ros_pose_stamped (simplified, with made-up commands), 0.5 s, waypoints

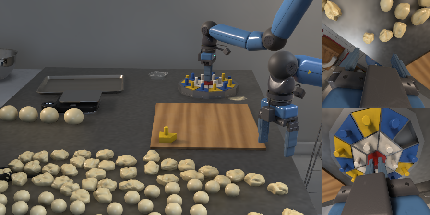R 248 -666 57, 0 0 -100, -73 -68 0, 14. L 591 178 122, 0 0 -100, 0 -100 0, 94. Base. Camera 1429 1078 644, -45 -83 -33, -88 47 0
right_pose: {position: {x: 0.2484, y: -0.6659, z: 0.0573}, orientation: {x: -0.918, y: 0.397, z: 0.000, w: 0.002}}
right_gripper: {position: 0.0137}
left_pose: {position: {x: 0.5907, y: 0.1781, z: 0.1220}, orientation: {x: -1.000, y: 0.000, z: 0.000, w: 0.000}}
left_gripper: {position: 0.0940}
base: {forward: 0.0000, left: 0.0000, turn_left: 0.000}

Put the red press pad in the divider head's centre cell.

right_pose: {position: {x: 0.2485, y: -0.6660, z: 0.0514}, orientation: {x: -0.918, y: 0.397, z: 0.000, w: 0.002}}
right_gripper: {position: 0.0297}
left_pose: {position: {x: 0.5911, y: 0.1780, z: 0.1216}, orientation: {x: -1.000, y: 0.000, z: 0.000, w: 0.002}}
base: {forward: 0.0000, left: 0.0002, turn_left: 0.001}
